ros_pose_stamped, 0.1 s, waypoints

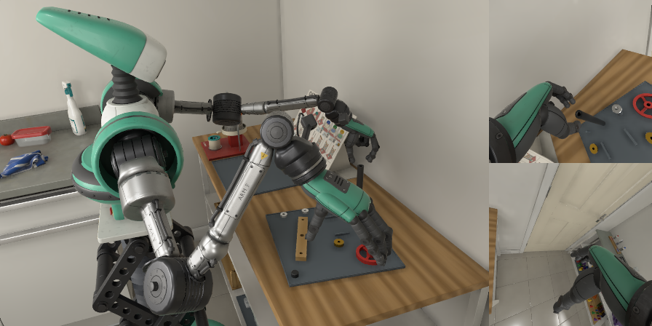R 334 -561 395, -1 0 -100, 77 -64 0, 96, tips 15 -12 123, 21 106 124, 4 106 125, -13 107 122, -28 104 102. L 672 -37 244, -1 0 -100, -98 19 1, 36, tips 15 -21 125, 24 -73 126, 6 -72 125, -10 -40 66, -22 -39 60. Base. Camera 66 -1038 816, 20 87 -44, 96 -26 -8
right_pose: {position: {x: 0.3340, y: -0.5609, z: 0.3951}, orientation: {x: -0.906, y: -0.424, z: 0.003, w: 0.001}}
right_gripper: {position: 0.0960}
right_thumb: {thumb_x: 0.0150, thumb_y: -0.0120, thumb_z: 0.1231}
right_index: {index_x: 0.0211, index_y: 0.1057, index_z: 0.1242}
right_middle: {middle_x: 0.0040, middle_y: 0.1063, middle_z: 0.1253}
right_ring: {ring_x: -0.0125, ring_y: 0.1067, ring_z: 0.1216}
right_little: {little_x: -0.0281, little_y: 0.1044, little_z: 0.1022}
left_pose: {position: {x: 0.6716, y: -0.0367, z: 0.2444}, orientation: {x: 0.635, y: -0.773, z: -0.003, w: 0.003}}
left_gripper: {position: 0.0360}
left_thumb: {thumb_x: 0.0152, thumb_y: -0.0215, thumb_z: 0.1245}
left_index: {index_x: 0.0238, index_y: -0.0726, index_z: 0.1256}
left_middle: {middle_x: 0.0062, middle_y: -0.0724, middle_z: 0.1251}
left_ring: {ring_x: -0.0100, ring_y: -0.0404, ring_z: 0.0659}
left_little: {little_x: -0.0216, little_y: -0.0387, little_z: 0.0599}
base: {forward: 0.0000, left: 0.0000, turn_left: 0.000}

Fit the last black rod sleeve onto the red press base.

right_pose: {position: {x: 0.3340, y: -0.5604, z: 0.3957}, orientation: {x: -0.903, y: -0.430, z: 0.002, w: 0.002}}
left_pose: {position: {x: 0.6709, y: -0.0384, z: 0.2122}, orientation: {x: 0.635, y: -0.772, z: 0.002, w: 0.006}}
left_gripper: {position: 0.0366}
left_thumb: {thumb_x: 0.0151, thumb_y: -0.0211, thumb_z: 0.1244}
left_index: {index_x: 0.0239, index_y: -0.0728, index_z: 0.1253}
left_middle: {middle_x: 0.0062, middle_y: -0.0723, middle_z: 0.1251}
left_ring: {ring_x: -0.0100, ring_y: -0.0405, ring_z: 0.0654}
left_little: {little_x: -0.0214, little_y: -0.0386, little_z: 0.0600}
base: {forward: -0.0004, left: 0.0005, turn_left: 0.000}
